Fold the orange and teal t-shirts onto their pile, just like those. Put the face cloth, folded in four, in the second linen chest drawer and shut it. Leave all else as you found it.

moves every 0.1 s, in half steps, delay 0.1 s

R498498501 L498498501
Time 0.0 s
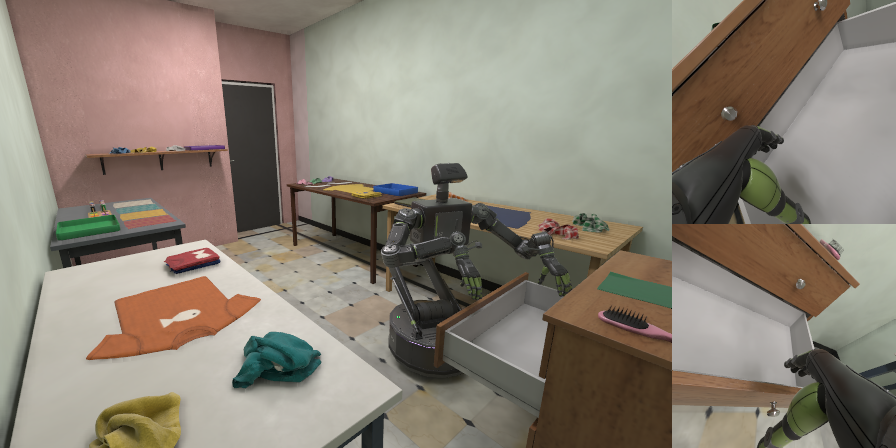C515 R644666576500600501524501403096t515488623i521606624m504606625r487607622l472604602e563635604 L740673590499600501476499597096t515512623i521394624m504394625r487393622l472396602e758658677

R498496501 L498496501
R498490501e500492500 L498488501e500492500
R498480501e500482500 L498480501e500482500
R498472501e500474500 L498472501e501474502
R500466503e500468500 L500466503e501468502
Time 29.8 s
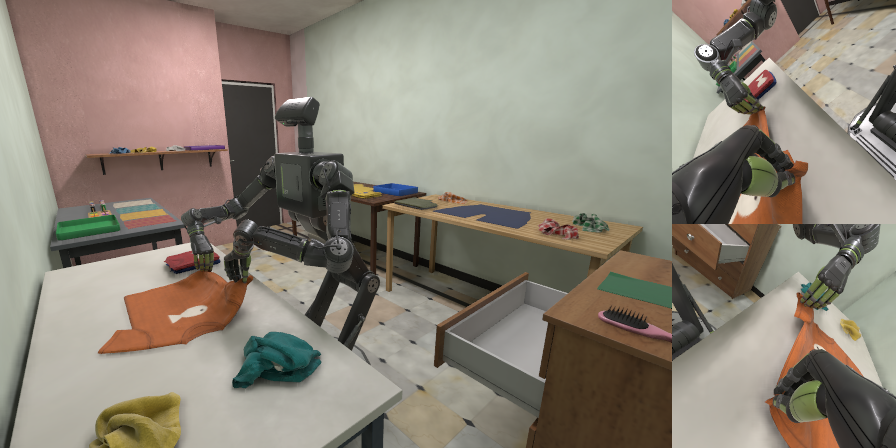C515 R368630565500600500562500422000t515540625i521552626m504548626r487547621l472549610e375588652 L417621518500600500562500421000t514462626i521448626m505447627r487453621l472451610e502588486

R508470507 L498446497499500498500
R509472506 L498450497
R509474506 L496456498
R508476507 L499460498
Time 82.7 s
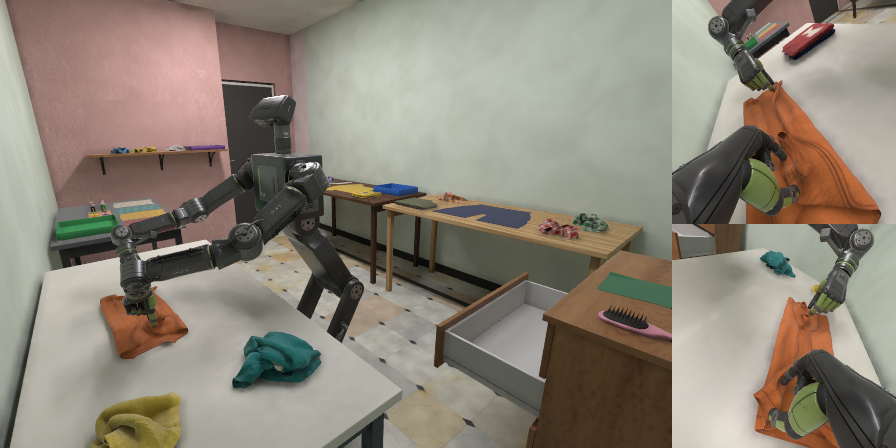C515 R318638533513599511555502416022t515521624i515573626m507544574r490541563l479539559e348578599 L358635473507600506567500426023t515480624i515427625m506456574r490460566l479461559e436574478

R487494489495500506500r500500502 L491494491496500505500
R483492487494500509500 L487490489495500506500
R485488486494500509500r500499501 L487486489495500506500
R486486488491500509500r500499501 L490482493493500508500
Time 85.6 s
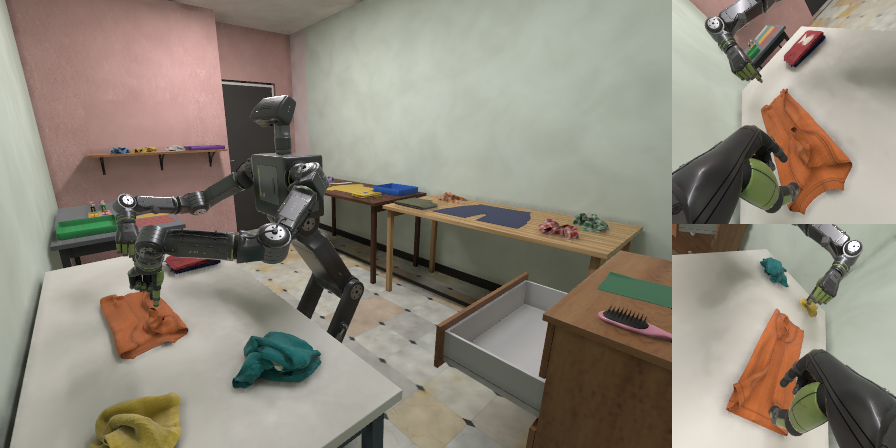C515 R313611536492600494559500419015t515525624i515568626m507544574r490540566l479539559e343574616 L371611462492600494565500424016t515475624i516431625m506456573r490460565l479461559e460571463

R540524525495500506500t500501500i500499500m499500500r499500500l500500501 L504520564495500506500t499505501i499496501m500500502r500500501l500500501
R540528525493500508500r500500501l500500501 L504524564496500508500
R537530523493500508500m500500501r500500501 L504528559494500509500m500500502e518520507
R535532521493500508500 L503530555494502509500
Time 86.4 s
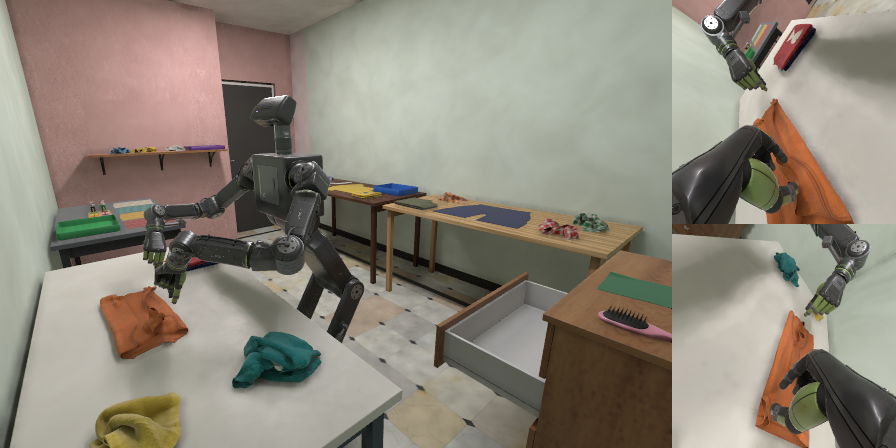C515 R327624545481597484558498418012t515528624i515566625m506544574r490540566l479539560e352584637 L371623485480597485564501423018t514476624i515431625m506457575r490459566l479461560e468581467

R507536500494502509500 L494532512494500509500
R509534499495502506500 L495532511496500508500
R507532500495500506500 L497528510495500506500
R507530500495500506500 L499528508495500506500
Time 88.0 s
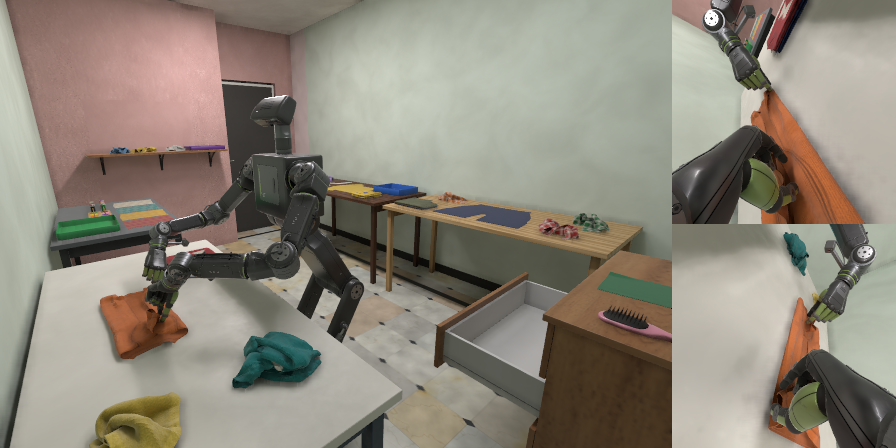C515 R323639540471593476557497418012t515528624i515566625m506544574r490540566l479539560e356590634 L360637482471593477564501423018t514476624i515431625m506457575r490459566l479461560e462586473

R481498484 L472496478
R480496483 L473498477
R481496481 L473498477
R480498483 L473498477
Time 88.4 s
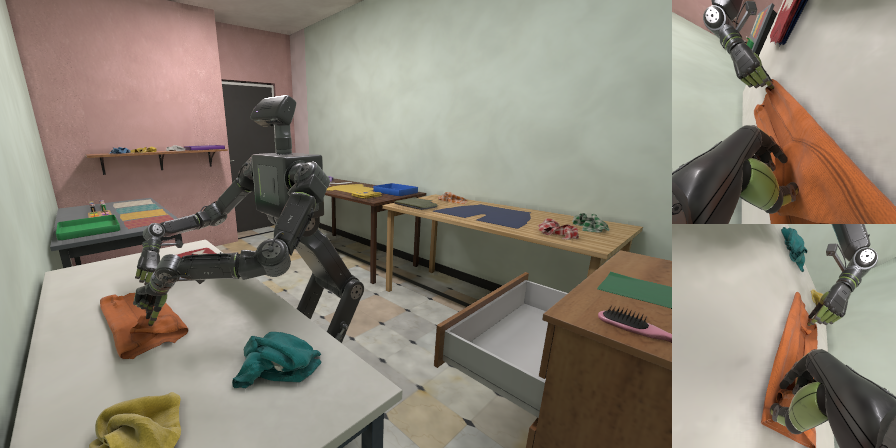C515 R319640536471593476557497418012t515528624i515566625m506544574r490540566l479539560e355590629 L354637478471593477564501423018t514476624i515431625m506457575r490459566l479461560e455585474

R480498483 L473498477
R480498483 L473500477
R483498483 L475500479
R484498485 L477500479
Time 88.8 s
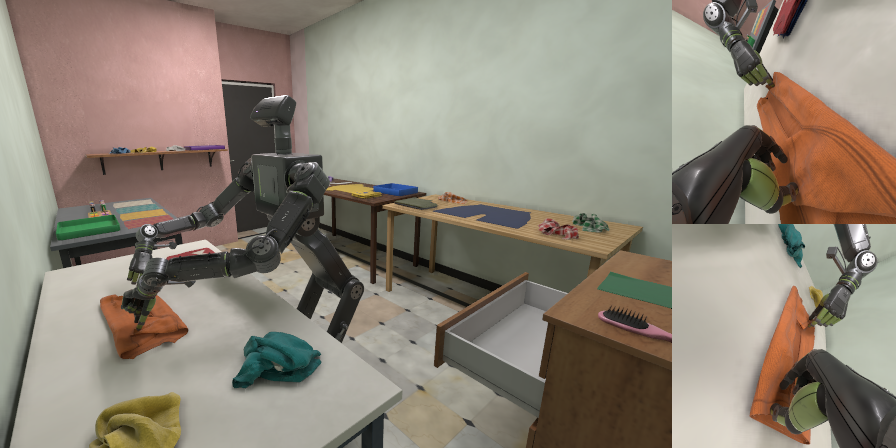C515 R313640532471593476557497418012t515528624i515566625m506544574r490540566l479539560e353589622 L347637472471593477564501423018t514476624i515431625m506457575r490459566l479461560e448582476

R484496485 L479500481
R485498486 L481500481
R485498486 L483500483
R486498488 L485500486
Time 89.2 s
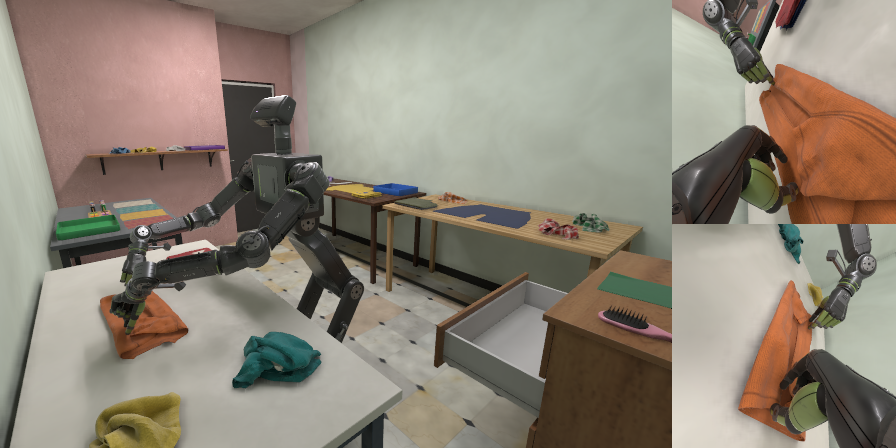C515 R309640528471593476557497418012t515528624i515566625m506544574r490540566l479539560e352588617 L342638467470593477564501423018t514476624i515431625m506457575r490459566l479461560e440579479

R490488493500502500500 L492490489500500500500
R496476498503502498500 L502476493503500498500
R496460501504500495500 L509460496504498495500
R496450501505500494500 L512450493505496494500
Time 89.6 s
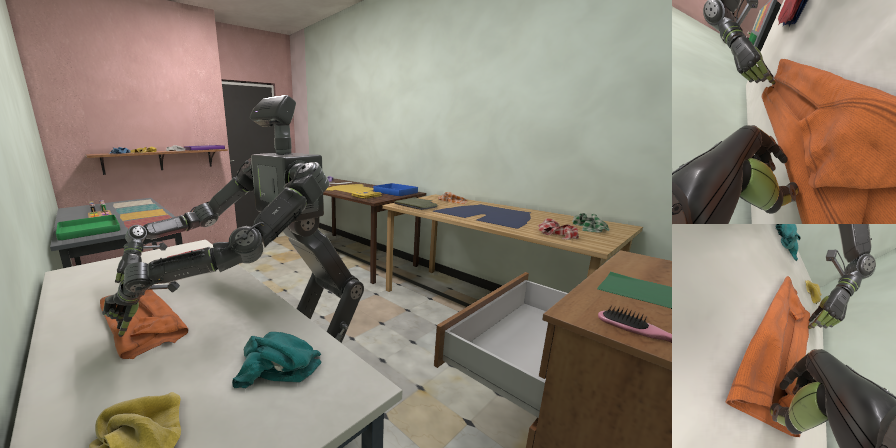C515 R307638527472593477557497418012t515528624i515566625m506544574r490540566l479539560e351586614 L340637465471593478564502423018t514476624i515431625m506457575r490459566l479461560e436576480

R497448502505500494500 L514450492507496492500
R497446502505500494500 L512448493507498492500
R494450502505500494500 L511450495506498495500
R497456502505500494500 L511456495506498495500
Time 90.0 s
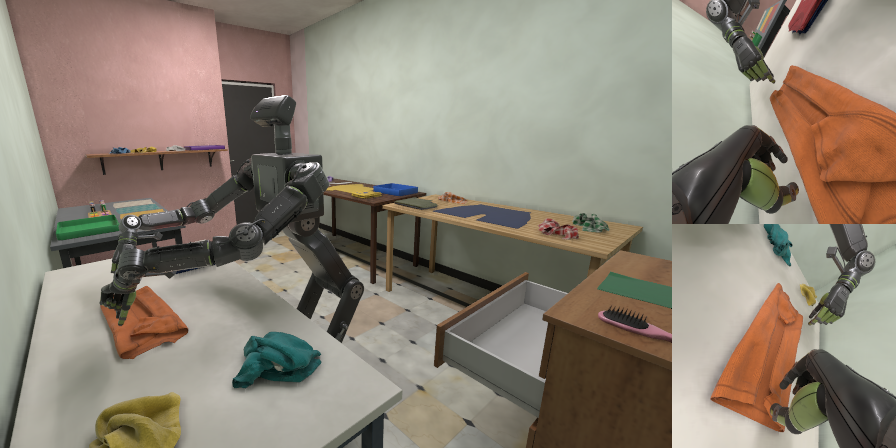C515 R305628527476595481557498418012t515528624i515566625m506544574r490540566l479539560e347581612 L342626463477595481566501425018t514476624i515431625m506457575r490459566l479461560e437572476

R500470500504500495500 L509470496
R501484502 L506486498
hold
hold
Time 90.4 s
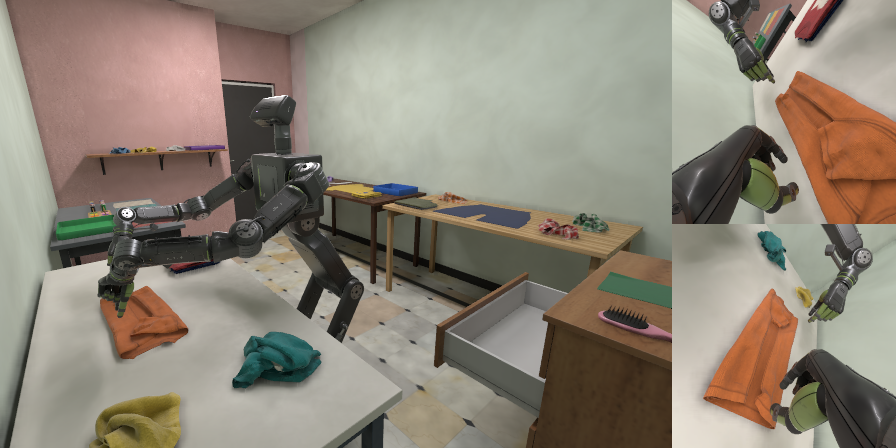C515 R305621527480596483557498418012t515528624i515566625m506544574r490540566l479539560e345578611 L343620462479596484567502425018t514476624i515431625m506457575r490459566l479461560e437570474

hold
B503503500
B513511500
B525521500
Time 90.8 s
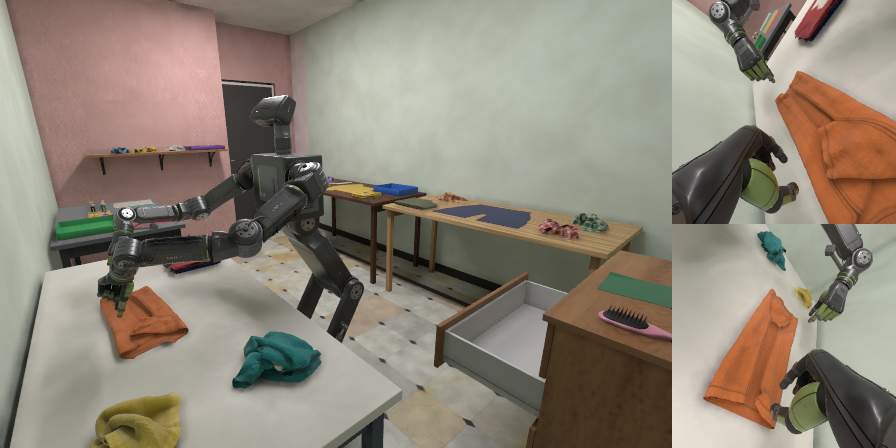C515 R304621527479596483557497418012t515528624i515566625m506544574r490540566l479539560e345578610 L343620462479596484567502425018t514476624i515431625m506457575r490459566l479461560e437570474

L500502490502500499500 B534529500
B536532501
B533529501
L505496506 B523520500
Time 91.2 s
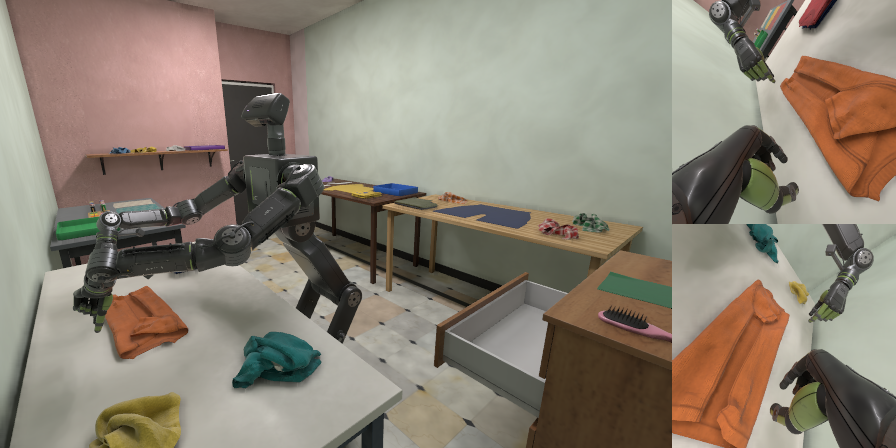C515 R301622506480597484557498418012t515528624i515566625m506544574r490540566l479539560e342578593 L339621441480597484567502426018t514476624i515431625m506457575r490459566l479461560e433569458

R505492516 B510509500
hold
hold
hold
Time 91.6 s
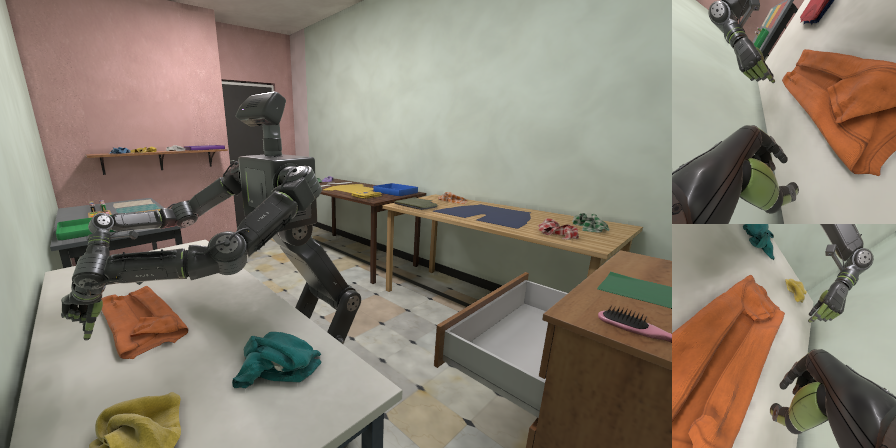C515 R300621502479596483557498418012t515528624i515566625m506544574r490540566l479539560e341578587 L339620437479596484567502425018t514476624i515431625m506457575r490459566l479461560e434570449

hold
hold
hold
hold
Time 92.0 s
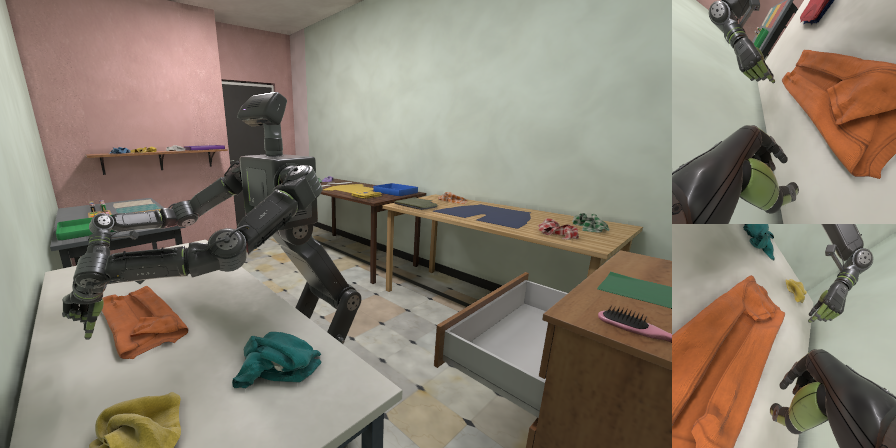C515 R300622502480596483557498418012t515528624i515566625m506544574r490540566l479539560e341578586 L338621437480597484567502426018t514476624i515431625m506457575r490459566l479461560e432570450

hold
hold
R501498512499506496500t500494500i500506500 L512494499
R500498520500514490500t500493500i500507500 L522492496502498499500
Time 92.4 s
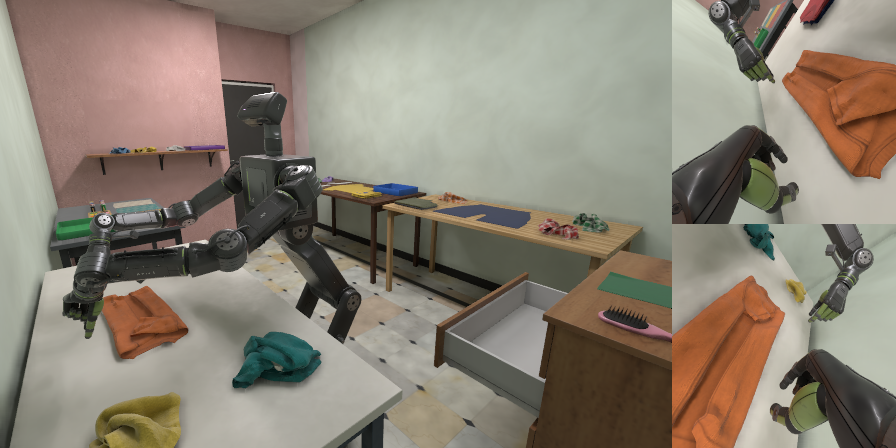C515 R300621502480596483557497418012t515527624i515566625m506544574r490540566l479539560e341578586 L339620437479597484567502425018t514476624i515431625m506457575r490459566l479461560e433570450

R501498524502518489500t500494500i500506500 L531490495
R503498528501520487500 L532488496502498499500
R500498530501522487500 L534486495502498499500
R498498531499522486500 L534486492502496499500
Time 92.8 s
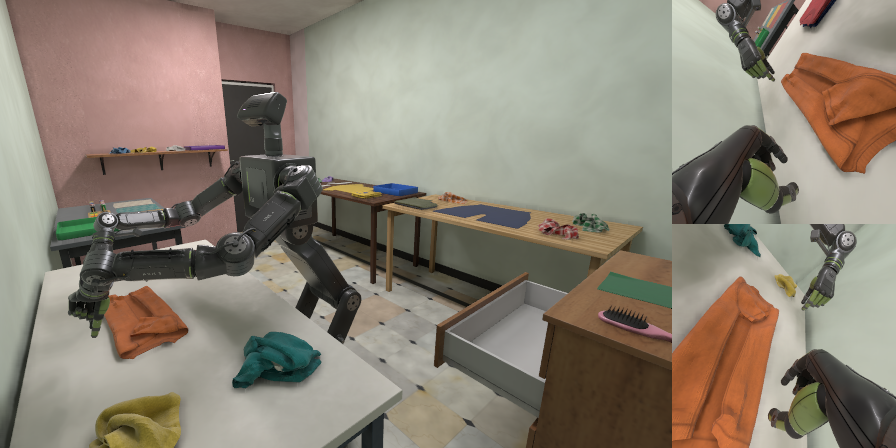C515 R300622508487598486544493411022t515521624i515573625m506544574r490540566l479539560e341579591 L345618436481597485568502427018t514476624i515431625m506457575r490459566l479461560e438571447

R498498531501522484500 L537488493503496498500
R501502532500524483500 L537488493
R501502532500526483500 L537484493502498499500
R501502532500526483500 L540484493502496499500
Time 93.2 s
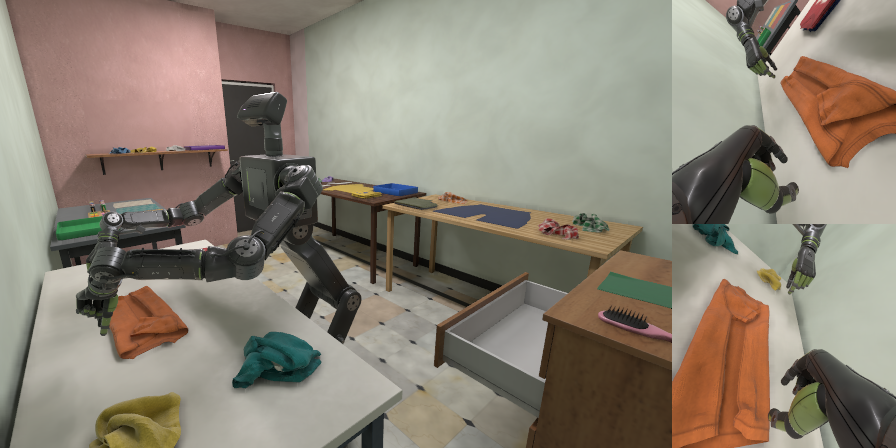C515 R300622515496599488527489404023t515521624i515573625m506544574r490540566l479539560e342581597 L352616434482597486569502428018t514476624i515431625m506457575r490459566l479461560e446572443

R498500531501526482500 L544486493503496498500
R500502530501528482500 L546484491503498498500
R500504530501530482500 L543484491503498498500
R501504529500530480500 L543484491503496498500
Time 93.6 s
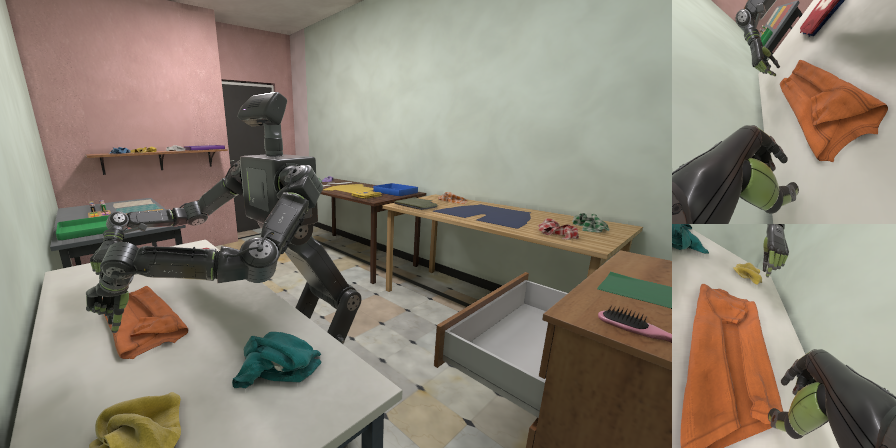C515 R300623521508599488504488401023t515521624i515573625m506544574r490540566l479539560e344582603 L361612433484598487571502430018t514476624i515431625m506457575r490459566l479461560e454573440

R499504526500530480500 L546484491503496498500
R501506524500530480500 L546484491503496498500
R499506523500530480500 L546484491503496498500
R500508520500530480500 L546482491502496496500
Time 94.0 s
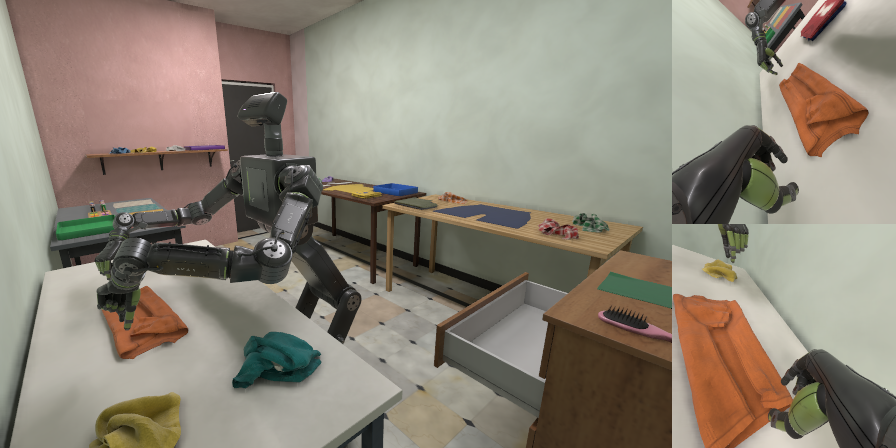C515 R300625527520597485480489403023t515521624i515573625m506544574r490540566l479539560e346583609 L370610431486598489573503432018t514476624i515431625m506457575r490459566l479461560e463573437

R499508516500530480500 L547482490502496496500
R499508513500532480500 L547484490
R501508512502530479500 L546484491503498498500
R501508509500528480500 L544484493503496498500
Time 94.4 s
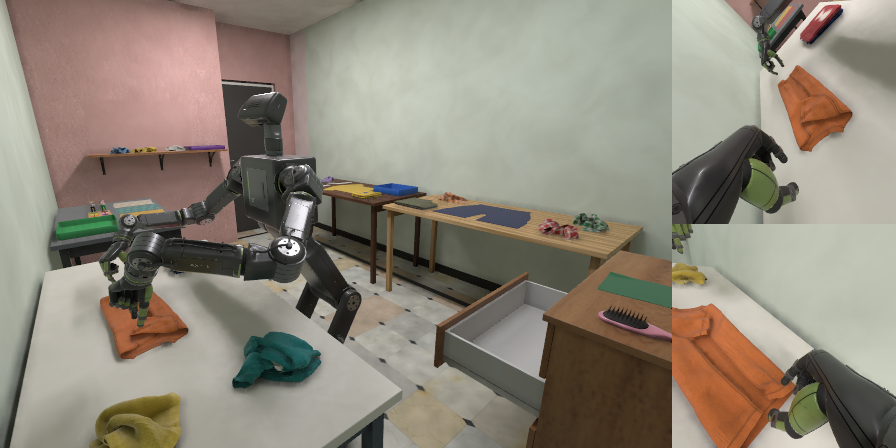C515 R300627530531593480457495410023t515521624i515573625m506544574r490540566l479539560e348584613 L380606429488599490575502434018t514476624i515431625m506457575r490459566l479461560e471571435

R499510506498526484500 L543484491503496498500e537486493
R501512504498522487500 L543486491503496498500
R500510503496516491500 L541484492
R501512502495514494500 L541484492503498498500
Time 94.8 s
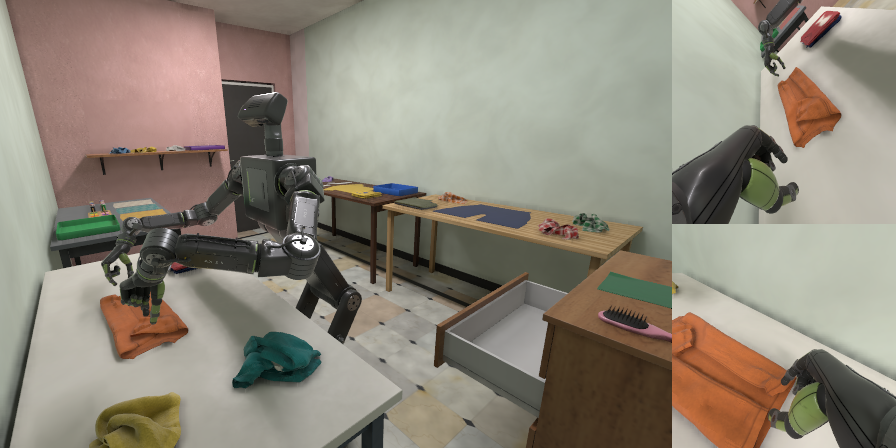C515 R299629531537589473441500419023t515521624i515573625m506544574r490540566l479539560e350586615 L389603426490599492577503436018t514476624i515431625m506457575r490459566l479461560e480568434

R501516502494514495500 L540486493503496498500
R504518502494512495500 L537488493
R503518500495512494500 L535488494502498499500
R503516500496512495500 L532486494500498497500
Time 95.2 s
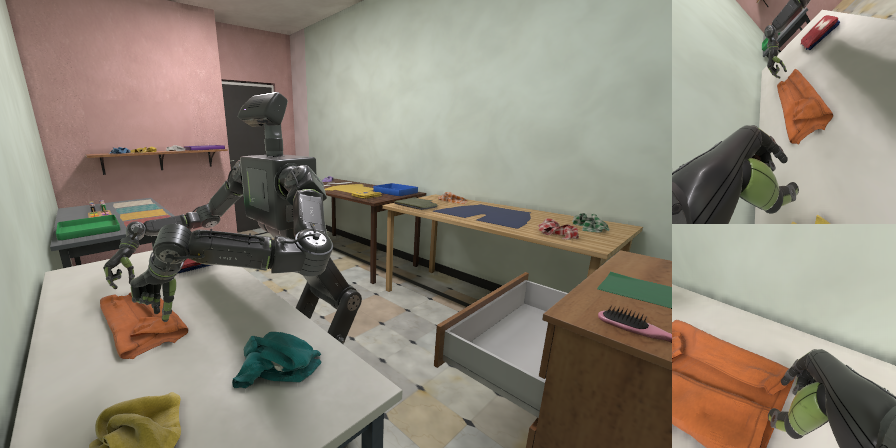C515 R300633530539586465434500425023t515521624i515573625m506544574r490540566l479539560e352588616 L397600425491599493578503438018t514476624i515431625m506457575r490459566l479461560e487566434

R503516500495510496500e507504502 L531488495503498498500
R504516499495508496500 L529488496502498499500
R504516499496508495500 L529490496502498499500
R504512499496508495500 L525490497502498499500
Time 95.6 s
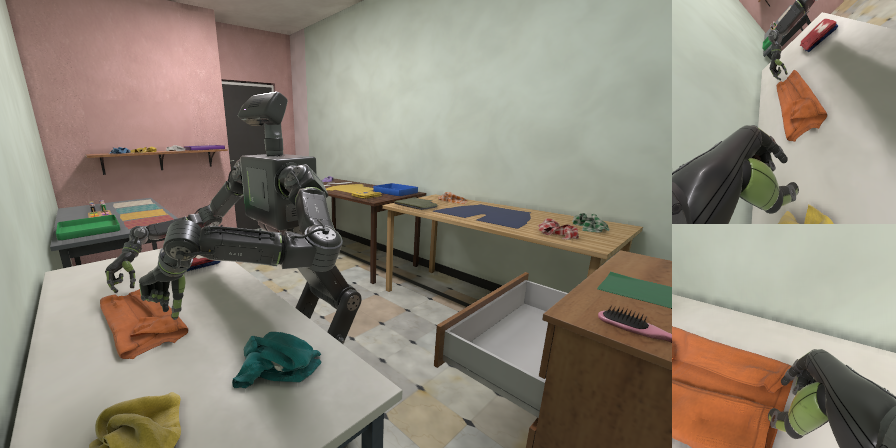C515 R300637530539583460428500430023t515521624i515573625m506544574r490540566l479539560e354590616 L404598423492600494579503439018t514476624i515431625m506457575r490459566l479461560e493564434

R503506500499506498500 L516494498
L506496501
hold
hold
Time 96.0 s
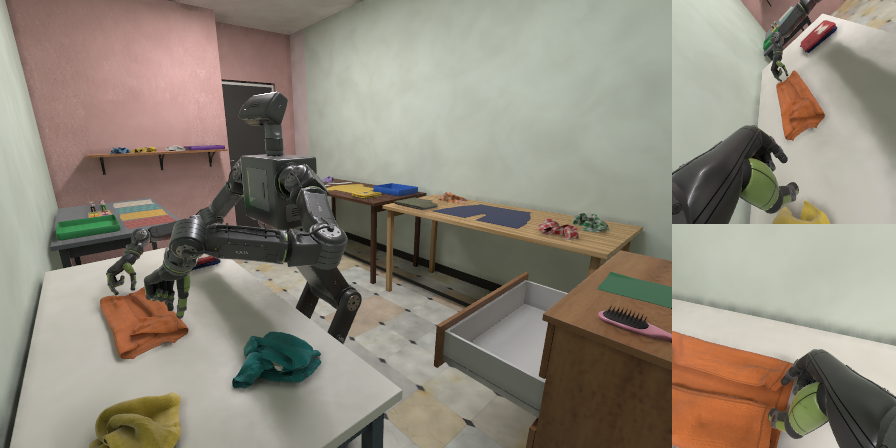C515 R300638530539582458426500433023t515521624i515573625m506544574r490540566l479539560e355591617 L406597423493600495580503440018t514476624i515431625m506457575r490459566l479461560e496562434

hold
hold
R504502499
R510510493
R515516489
